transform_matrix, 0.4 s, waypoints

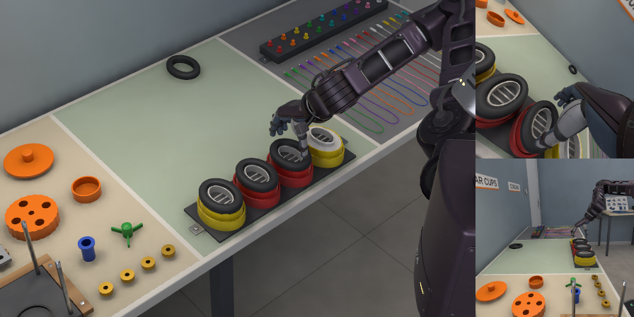R 314 -439 86, 1 -1 -100, 71 -71 2, 69, tips 13 -1 105, 18 83 106, 3 77 105, -10 78 102, -24 79 90. Base. Camera 313 690 1061, 7 -74 -67, -100 -8 -1
matrix: 0.707 0.707 0.012 0.314 0.707 -0.707 -0.015 -0.439 -0.002 0.019 -1.000 0.086; gripper: 0.069; thumb: 0.013 -0.001 0.105; index: 0.018 0.083 0.106; middle: 0.003 0.077 0.105; ring: -0.010 0.078 0.102; little: -0.024 0.079 0.090
base: 0.000 0.000 0.000

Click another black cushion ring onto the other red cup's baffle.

matrix: 0.708 0.706 0.014 0.314 0.706 -0.708 -0.016 -0.440 -0.002 0.021 -1.000 0.077; gripper: 0.061; thumb: 0.013 0.003 0.105; index: 0.018 0.078 0.105; middle: 0.003 0.076 0.105; little: -0.023 0.079 0.091
